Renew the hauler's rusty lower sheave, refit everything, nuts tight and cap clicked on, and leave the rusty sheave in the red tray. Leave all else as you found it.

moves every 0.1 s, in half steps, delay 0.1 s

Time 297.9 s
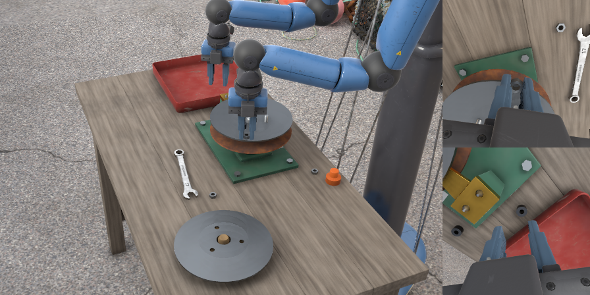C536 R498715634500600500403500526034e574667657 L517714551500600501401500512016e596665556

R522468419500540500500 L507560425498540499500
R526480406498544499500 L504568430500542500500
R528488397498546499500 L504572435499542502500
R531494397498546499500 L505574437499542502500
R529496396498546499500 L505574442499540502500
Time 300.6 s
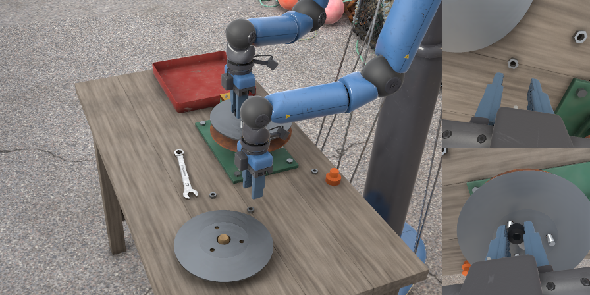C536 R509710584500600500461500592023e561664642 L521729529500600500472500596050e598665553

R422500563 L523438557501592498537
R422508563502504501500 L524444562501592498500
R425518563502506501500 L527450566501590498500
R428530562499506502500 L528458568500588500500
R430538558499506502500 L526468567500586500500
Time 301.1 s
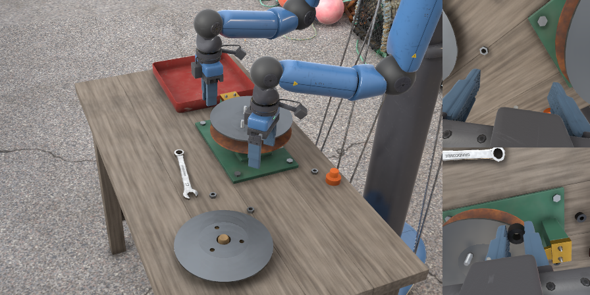C536 R488712601501600500465500594023e553663644 L527714546500600500555500583094e607666557

R431548555502506501500 L525486560501574498500
R432554553502506501500 L520506549501560498500
R437560553 L511524531503542499500
R439564549499504502500 L504536513502524501500
R440568546499506502500 L501538503500510500500
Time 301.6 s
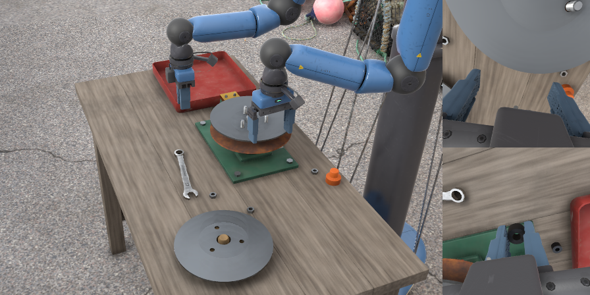C536 R469727616501600500470500595023e541659645 L532714559500600500592500540094e612667558

R445568546501506503500 L502530501
R457560536501504503500 L500516500
R469552525500504500500
R483540511
R496530503501500503510
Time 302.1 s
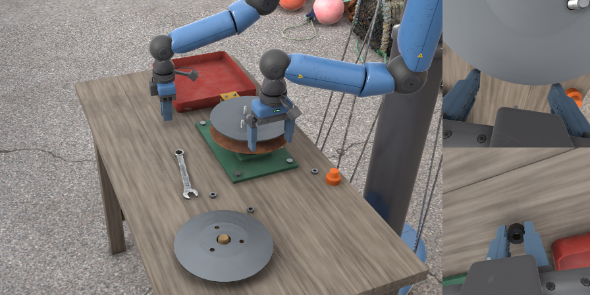C536 R457744626501600500474500597023e525650644 L532720559500600500593500537094e612667558

R503516499
hold
hold
R500500500
hold
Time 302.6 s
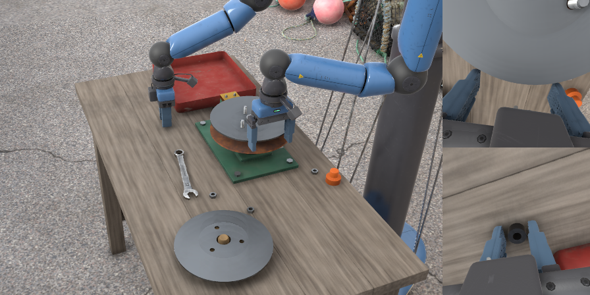C536 R457747626500600500474500597033e524650644 L532720559500600500593500537094e612667558

hold
hold
R500478500500498500500
R505458498500492500540
R522444496500472500540
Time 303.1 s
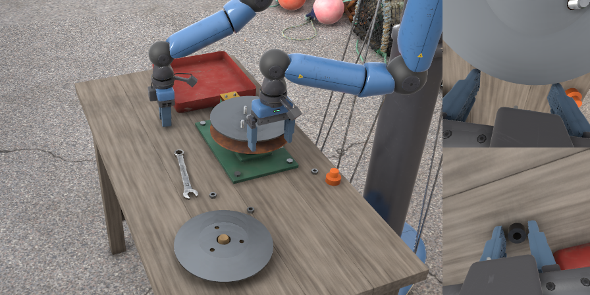C536 R456744625500600500473500596033e528652645 L532720559500600500593500537094e612667558

R539434493500452500540
R555426490501436498540
R568422486501424498540
R577422486501420498540
R580426485501422498527
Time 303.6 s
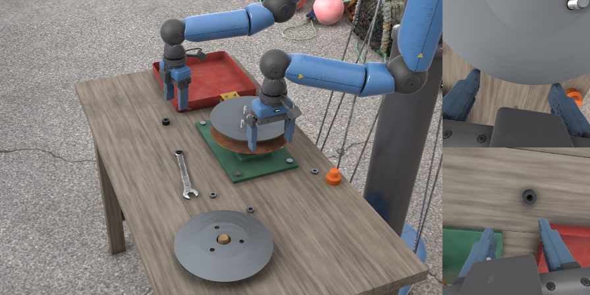C536 R470724623499600500426499568074e548662648 L532720559500600500593500537094e612667558

R582438484499424497500
R588450482499426497500
R592468482500426500500
R598484481500426500500
R592498482501432498500
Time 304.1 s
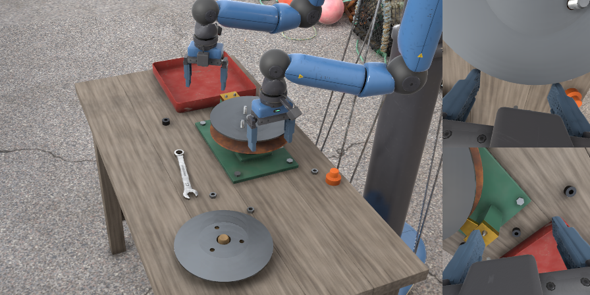C536 R494711619499600500400499503094e567666654 L532720559500600500593500537094e612667558

R580508485501442498500
R555522490501458498500
R528534494498476499500
R510538498498490499500
R501534498 L499500502
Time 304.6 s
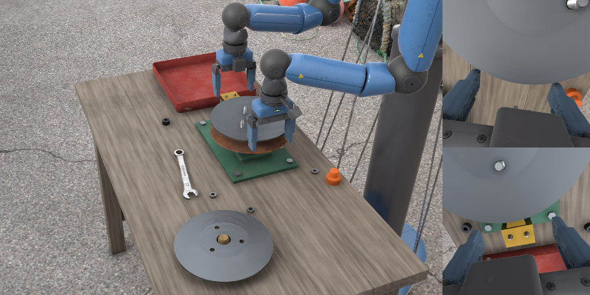C536 R510716616500600500407500463094e577667659 L532720559500600500593500537094e612667558

R502520492 L498500508
R506506485 L494500515
R506500483 L494500517
R507498481 L493498519
hold
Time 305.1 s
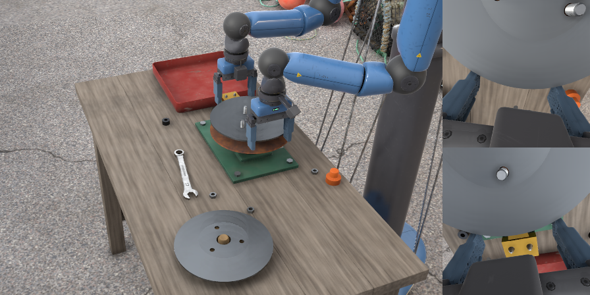C536 R510720615499600501407500463094e576667658 L532720560501600499593499537094e611667558

R508498480
hold
hold
R508482480 L490480520
R508462480 L490462520
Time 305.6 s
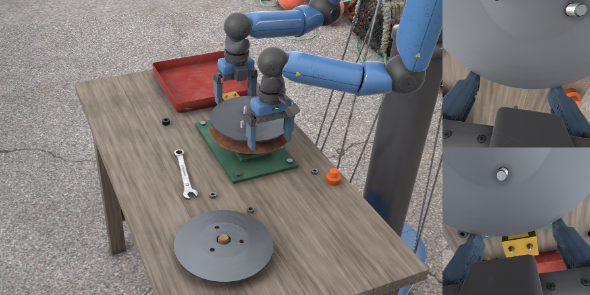C536 R510719615499600503407500463094e576667658 L532720560502600497593499537094e611667558

R506446480 L488446519
R507444477 L491442518
R515452467 L498450508
R522462453 L505460491
R533472427 L516470468
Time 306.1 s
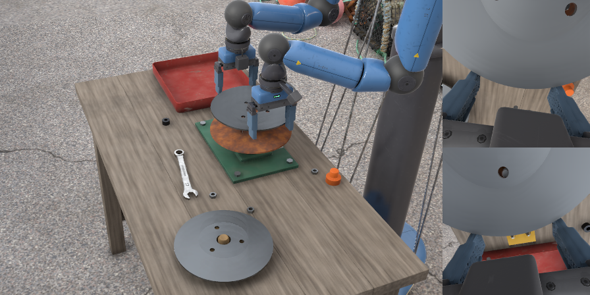C536 R511709613499600504407500463094e575667657 L533709558503600497593499537094e611667558

R544478406 L527478447
R550484393 L534486434
R553490388 L538494427
R556498387 L539502428
R555506389 L539508428
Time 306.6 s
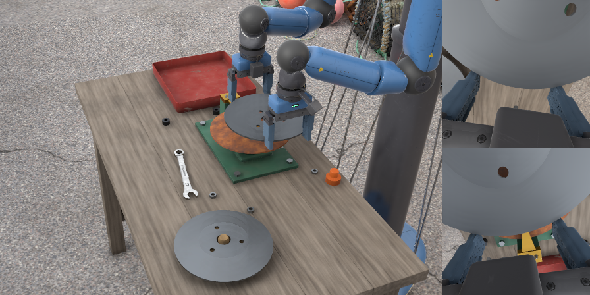C536 R522707592499600504407501463094e570666650 L544707537502600497593499537094e619667559

R553512388 L538516430
R552518390 L538522432
R551524391 L538530434
R550528395 L537538436
R546534402 L533544445
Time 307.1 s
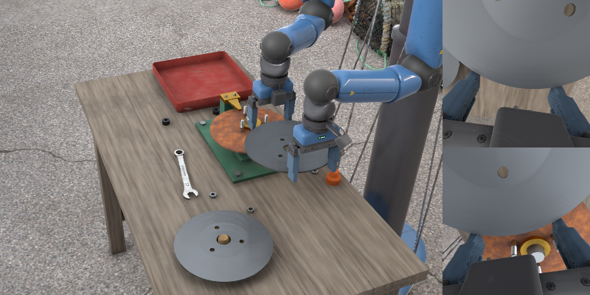C536 R535716569499600505407501463094e567664637 L557715514501600497593500537094e620667561

R541538411 L528548454
R535544423 L522554466
R529550434 L516560477
R523556447 L513568489
R518558455 L506570496
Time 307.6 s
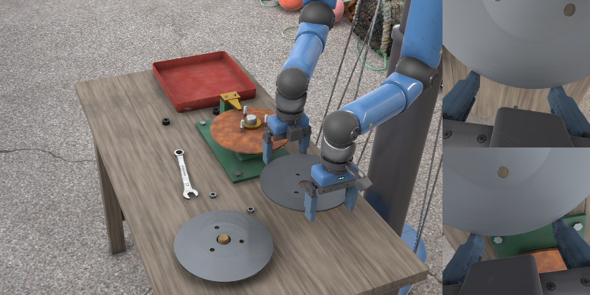C536 R543732554499600505407501464094e566660626 L565731499501600497593500536094e617667559

R514550464 L502562505
R509536469 L498548512
R507522472 L496534516
R506512476 L496524516
R503500481 L499512511
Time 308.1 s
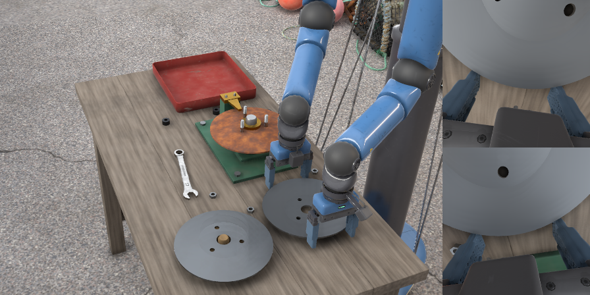C536 R545747551499600504407501464094e565658621 L566746496501600497593500536094e615667557

R500500491 L502506505
R498500499 L504502497
R495498504 L505502491
R496498507 L503500490
L502498496
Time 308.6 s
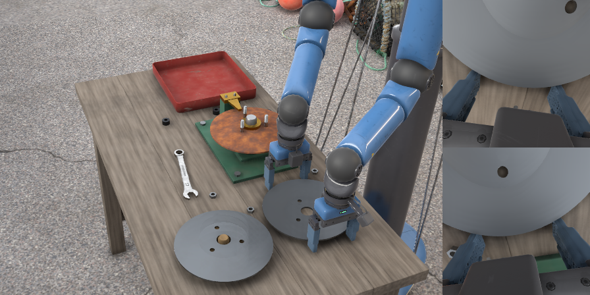C536 R544747552500600500407500463094e565659624 L566747495501600500593500537094e614667556

hold
hold
R499478502 L500482500
R497456501500500500472 L497466505500500500472
R498436504 L489464526
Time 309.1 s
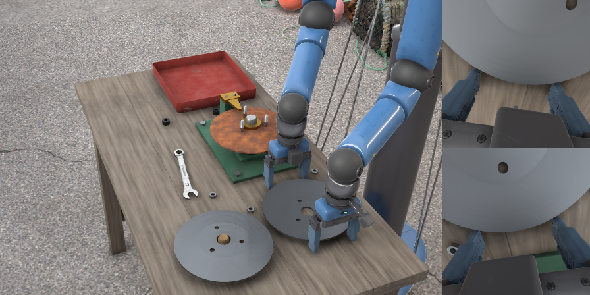C536 R544743552500600500407500463094e566660626 L567744495501600500593500537094e615667556

R497424510 L477468549
R493422514 L468466571
R489426521 L460462587
R485432528 L456462594502500501500
R483438538 L454464593
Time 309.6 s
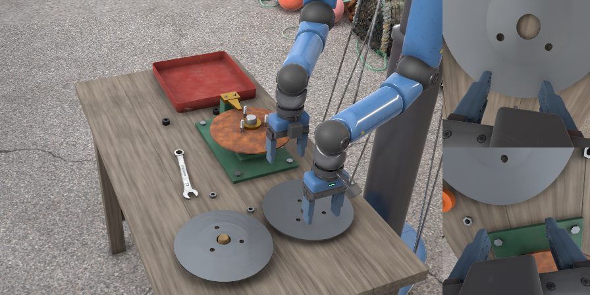C536 R542725555500600499407499463070e567662631 L559735510501600499593500537066e620667561

R476446546 L454464593
R472454555 L456464594
R468466562 L456466594
R465476568 L453466595
R462486575 L453466595
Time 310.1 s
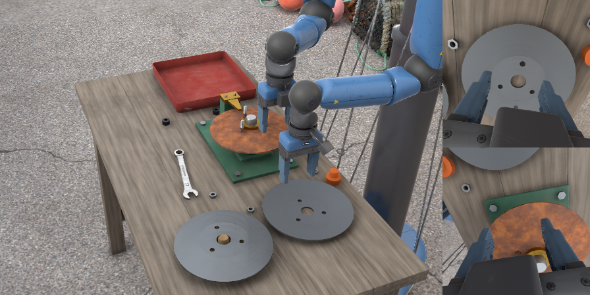C536 R534711570500600499407500463066e568665643 L546725538500600499593500537066e622667559

R458494582 L453466595
R454502589 L453466595
R452508592 L451466596
R453512595 L452466597
R453514595 L453468595
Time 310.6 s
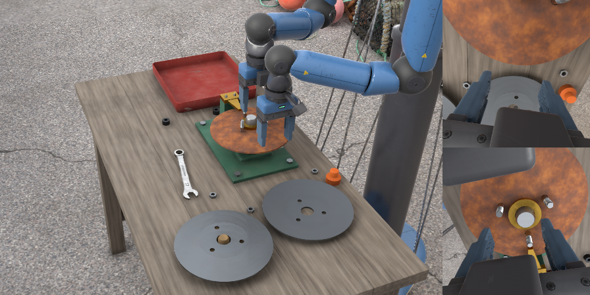C536 R522710594500600499407500463066e573667655 L532715564500600499593500537066e610667559

R452514592 L454474593
R452516590 L457482588
R459518580 L467498568
R466520566 L478516543
R477528540 L490538520
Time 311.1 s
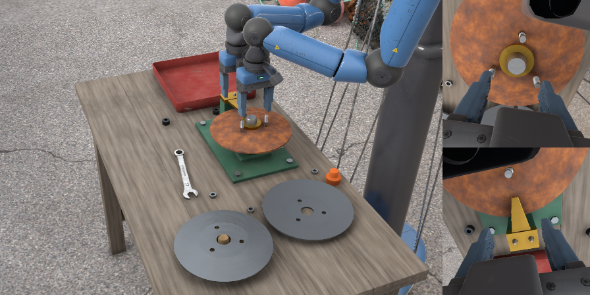C536 R509715618500600499407500463066e577667659 L522712587500600500593500537066e597665564

R491534518 L497552505
R497534505 L500548500
R499530502 L500534500
R500516500 L500518500
R500504500
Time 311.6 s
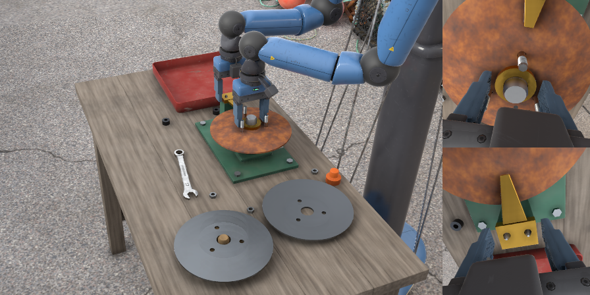C536 R507723622500600500407500463066e578667659 L521723588500600500593500537066e597665564

hold
R500500500500500500460 L500498500500500500460
R500500500500500500460 L501500498500500500460
R500498500500500500460 L500500500500500500460
hold
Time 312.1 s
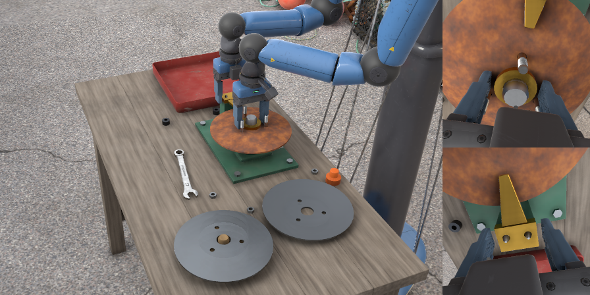C536 R507723622500600500407500463066e578667659 L521723588500600500593500537059e597665564

R500500500500500500460 L500498500500500500460
R500500500500500500490 L500498500500500500490
R500500500500500500490 L500500500500500500490
R500500500500500500490 L500500500500500500490
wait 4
R500480500 L500478500
R498460499 L500456500
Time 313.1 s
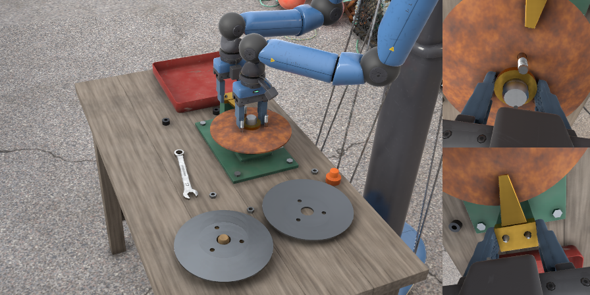C536 R507723622500600500407500463052e578667659 L521723588500600500593500537055e597665564

R491456495 L501448498
R478462491 L499450493
R450476483 L497462471
R426492478 L492478446
R417514473 L487490421
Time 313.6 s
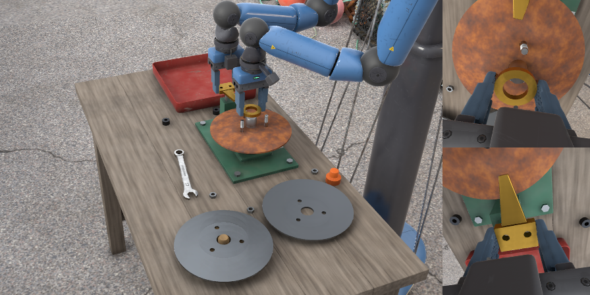C536 R499714620500600500407500463052e567666654 L520711584500600500593500537055e596665563

R420532472 L482498403
R425552475 L485508402
R432568479 L487518412
R438578481 L490530423
R444580482 L491542435
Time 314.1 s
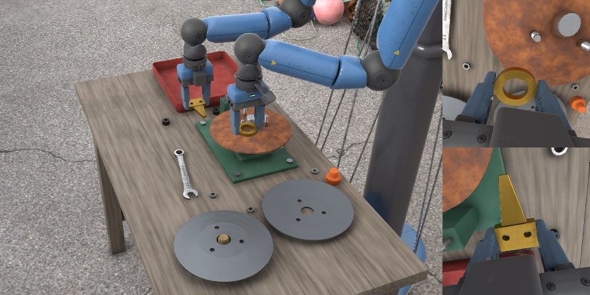C536 R478728612501600500407501463052e548662645 L516713559500600501593499537055e595664558

R455574486 L491558444
R467564490 L491572448
R483548494 L493584453
R496532498 L494588459
R504516502 L499580468
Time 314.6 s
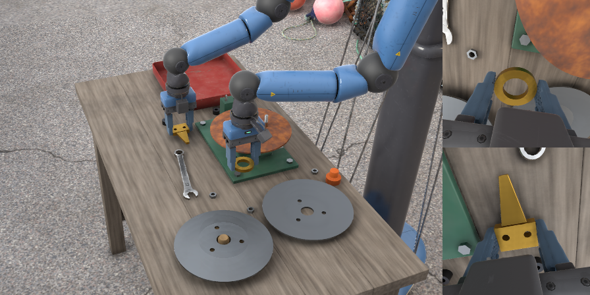C536 R469746609500600500407500463052e535655640 L514733544501600500593499537055e592663554

L499568479
R502498501 L498550490
R500500500500500500514 L499534497499500502511
L500516500
L502504501500500500500
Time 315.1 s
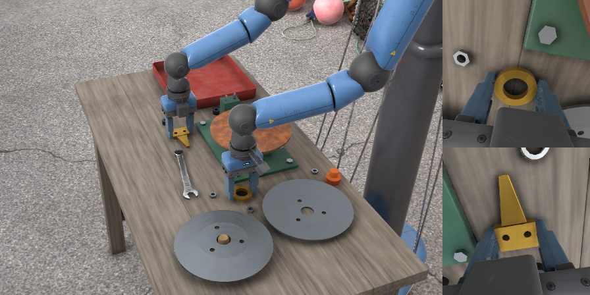C536 R469748610500600500407500463052e535655639 L514748540500600500593500537055e588662553

hold
hold
hold
hold
hold
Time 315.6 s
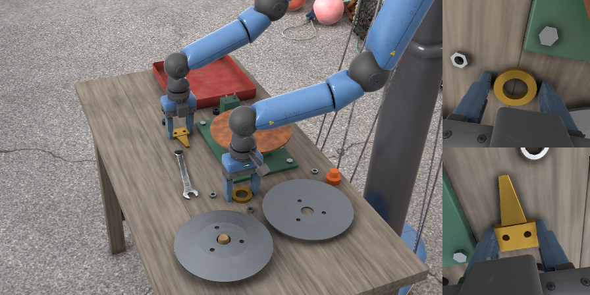C536 R469748609500600500407500463059e535655639 L514748540500600500593500537066e588662553

hold
hold
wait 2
R502478501 L500482500
R505454498500500500528 L504466497500500500528
R516432490 L516452490
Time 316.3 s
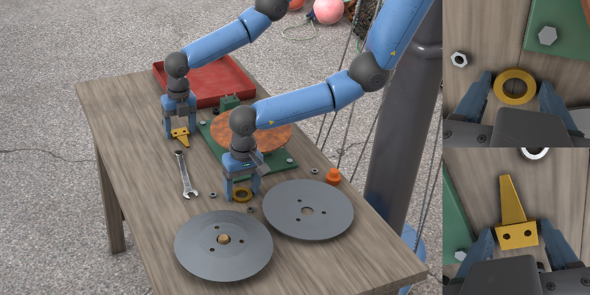C536 R469744610500600500407500463066e538657641 L514745540500600500593500537066e589663553

R529418483 L531444484
R539410477 L543436477
R545412474 L550430472
R549424471 L555430468
R554438469 L555432468
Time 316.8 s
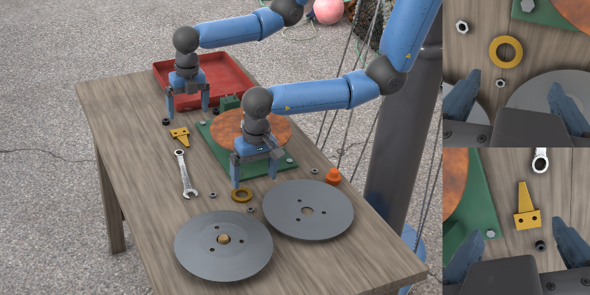C536 R478722604499600500407499463094e550662643 L524728534500600500593500537094e603666554

R560452466 L551434470
R565464461 L548440473
R575478455 L538454479
R584490451 L525470486
R586496450 L513486493
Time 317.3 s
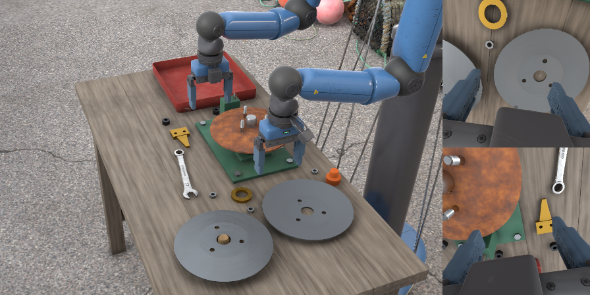C536 R497711594499600500407499463094e560664644 L536713527500600500593500537094e610667556

R581498452
R564500463
R541500476
R522502489
R506500496
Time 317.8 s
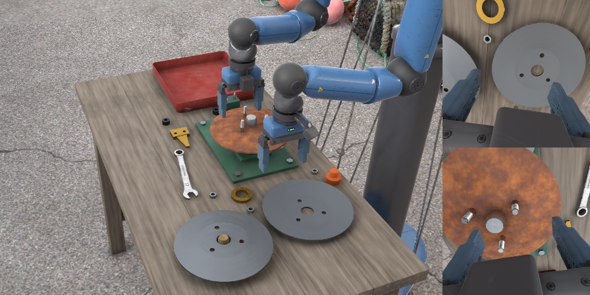C536 R514711584499600500407500463094e565665645 L537712527500600500593500537094e610667556

hold
hold
hold
B499499500
B498493500
B496483500
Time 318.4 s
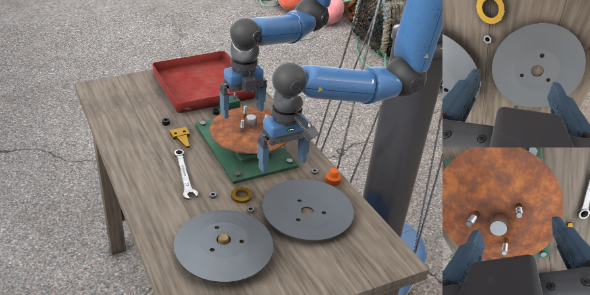C536 R515711584500600500407500463094e565665646 L537712527500600500593500537094e610667557

B494471500
B491462500
B490457500
B490457500
B491460500
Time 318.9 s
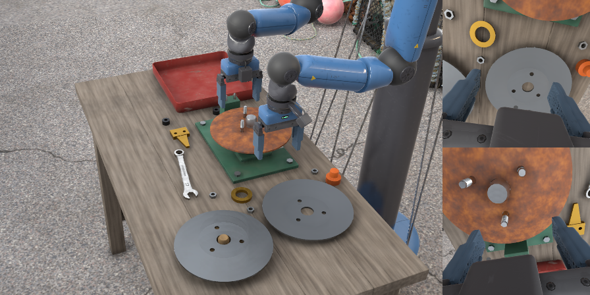C536 R511711603500600500407500463094e561665666 L534712546500600500593500537094e607667577

B492468500
B495478500
B498490500
hold
hold
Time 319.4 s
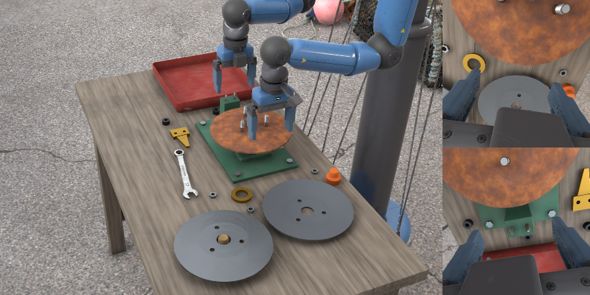C536 R509711617500600500407500463094e560665677 L532712560500600500593500537094e605667588

hold
hold
hold
R500520504 L500516504 B500500500
R499544502 L501538503
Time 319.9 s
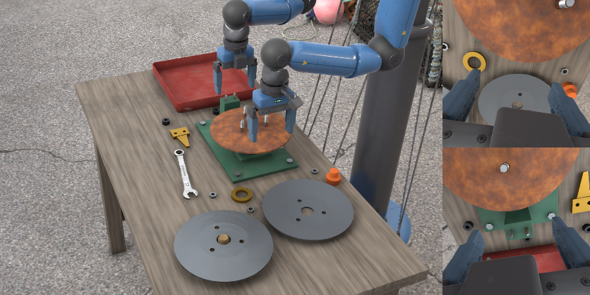C536 R509711616500600500407500463094e560665677 L532712559500600500593500537094e606667588

R498560499 L503556499
R499566497 L501564498
R500554500 L500554500
R500536500 L501536503
R504518493 L497516510
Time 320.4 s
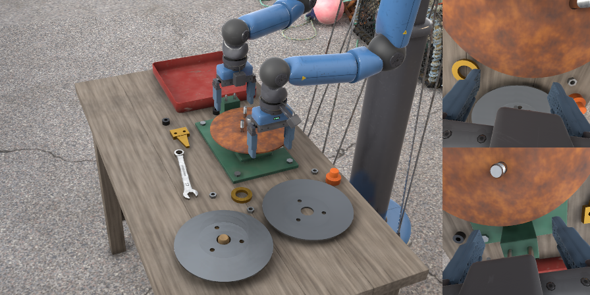C536 R509727616500600500407500463094e560665677 L532727559500600500593500537094e607667588

R507504486 L494504517
R506498483 L494498517
R507498481 L494500517
L493500519
hold
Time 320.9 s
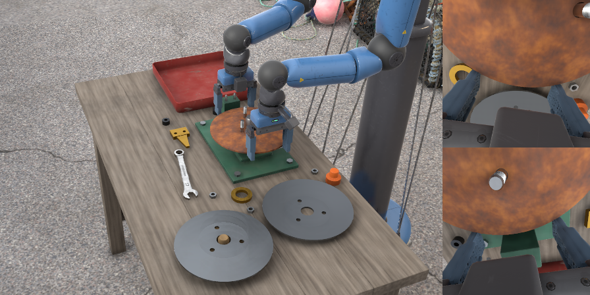C536 R510728615499600503407500463094e560665676 L532728560501600498593500537094e606667588

hold
R507482479 L493482519
R507462479 L493464519
R505444478 L491448518
R507438479 L493442519
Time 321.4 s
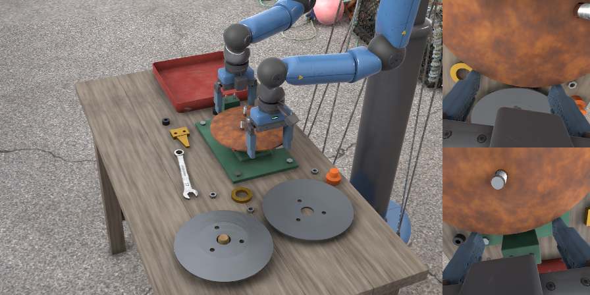C536 R510725615499600504407501463094e560665676 L532724560502600497593499537094e607667588

R508438480 L494440520
R507440481 L492444520
R501452489 L487458529
R496466503 L482470543
R489476526 L475480566
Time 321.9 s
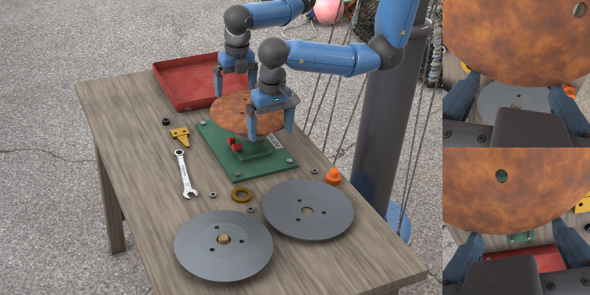C536 R509713616499600504407500463094e560665677 L531713562502600497593499538094e605667588

R482482549 L466482588
R475484566 L461484606
R472486576 L457488615
R473488578 L455490618
R473490578 L456488617
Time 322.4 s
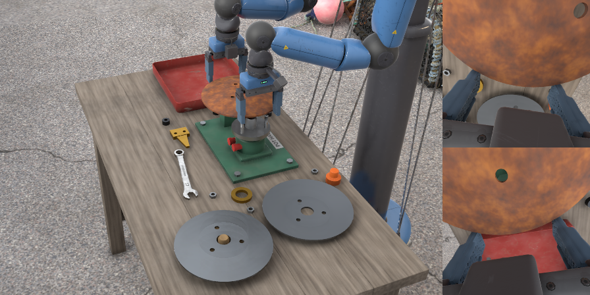C536 R501711637499600503407500463094e564666685 L524711583503600496593499538094e600666590

R471490577 L454488616
R471490577 L453488618
R473492578 L455488618
R472492580 L455488618
R472494580 L455488618
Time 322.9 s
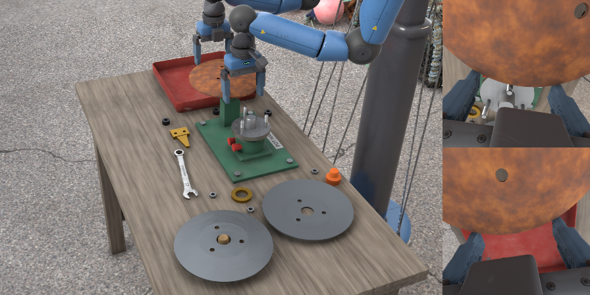C536 R491710664499600503407500462094e566667688 L514711609503600496592499538094e588664595

R472494580 L455486618
R474494581 L452486619
R474494581 L453486618
R474496581 L455486618
R474496581 L455484618
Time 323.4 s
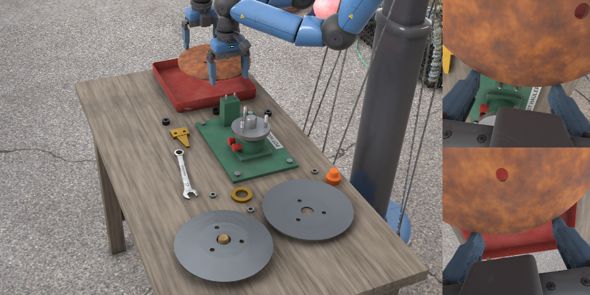C536 R481710690498600503407499462094e560666690 L504712636503600496592499538094e574657607

R476496578 L457484615
R479496570 L458482607
R488496550 L467482586
R494494529495502497500 L474482563
R503494504 L483482541508502506500
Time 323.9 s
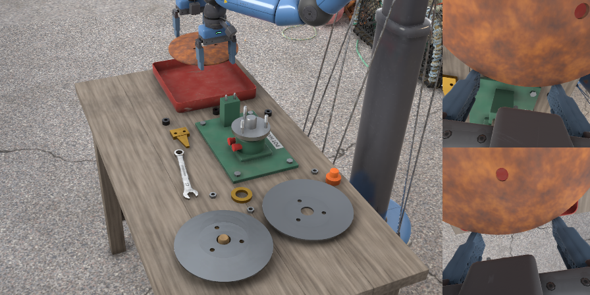C536 R473711712498600502407499462094e551665694 L495712657503600496593498538094e562647619

R508494488
L492482520
hold
hold
hold
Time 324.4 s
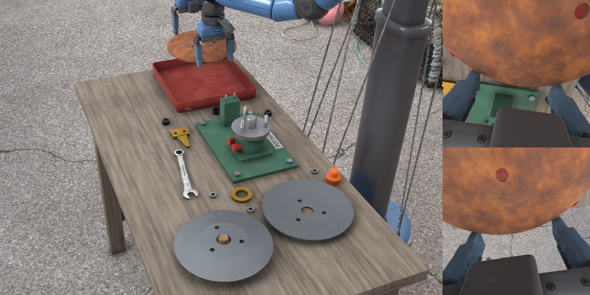C536 R473711713498600503407499463094e551665694 L495712659503600496593499538094e561646620

R510498485 L491486522
R510508485e497512501 L492496520e502512501
R509524482e497528501 L492510520e502530501
R509538482e497540501 L493524519e501540503
R508546484e498542499 L490534520e499540502
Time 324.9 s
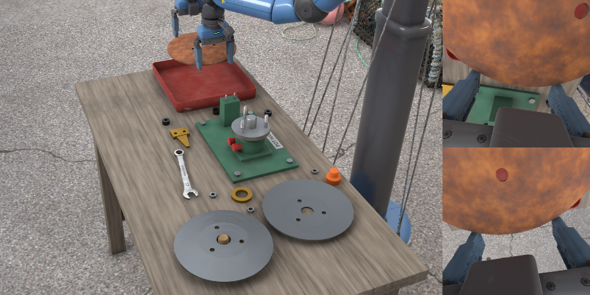C536 R473714713498600503407499463094e551668694 L495716659503600497593499538094e561649620

R508546484e500542500 L490536520e499540502
R510540485e498540499 L492528520e499540502
R510534485e498540499 L492522520e501540503
R511534483e497540501 L492520520e501540503
R509534482e497540501 L492520520e501540503
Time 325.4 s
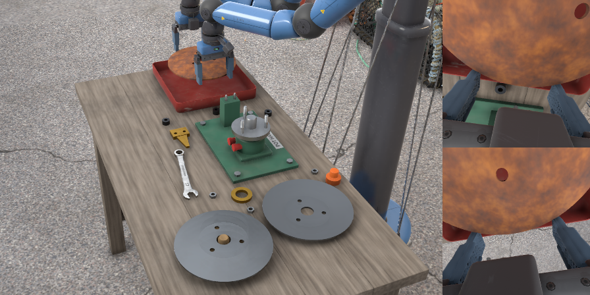C536 R472728713498600503407499463094e551682694 L495730659503600497593499538094e561663620

R508526484e496540500 L490512520e502540501
R508510484e496528500 L490498520e502528501
hold
L492482520
hold
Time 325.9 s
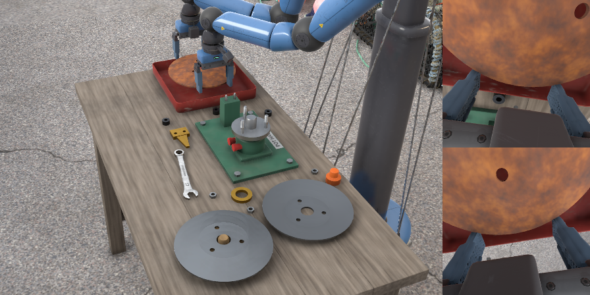C536 R472733713498600503407499463094e551687694 L495735659503600497593499537094e561669620

hold
hold
R510516485 L491500522
R511536488 L493518523
R512546486 L493526523
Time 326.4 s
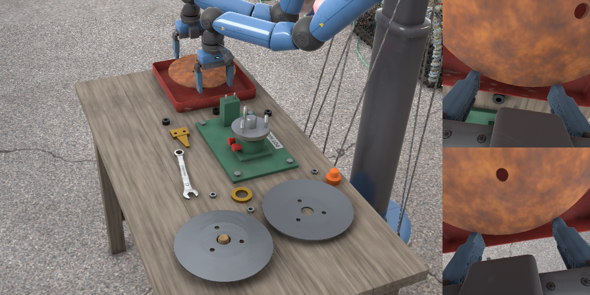C536 R472735714498600503407499463094e551687694 L495736659503600496593499538094e561669620

R510544485 L491524522
R510536485 L492518520
R508522484 L492508520
R506508488 L492498516
R505498494 L494492512508502506500
